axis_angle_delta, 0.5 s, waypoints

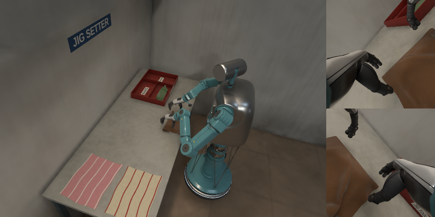R 442 -98 63, 10 -1 -100, 98 15 9, 71, tips 15 4 124, 21 90 126, 4 90 125. L 448 101 63, 10 1 -99, -99 13 -10, 73, tips 15 -3 125, 21 -91 125, 4 -91 125. Base. Camera 184 1285 1292, 19 -73 -66, -95 -31 6

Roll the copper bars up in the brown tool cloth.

right position: 0.1 0.0 -0.2; rotation: 0.08 0.54 -0.84 9.4; gripper: 7.2; thumb: 0.0 -0.1 0.0; index: 0.0 0.1 0.0; middle: 0.0 0.1 0.0
left position: 0.2 0.0 -0.2; rotation: -0.08 0.56 0.83 9.5; gripper: 7.4; thumb: 0.0 0.0 0.0; index: 0.0 0.0 0.0; middle: 0.0 -0.1 0.0
base: 0.0 0.0 0.0
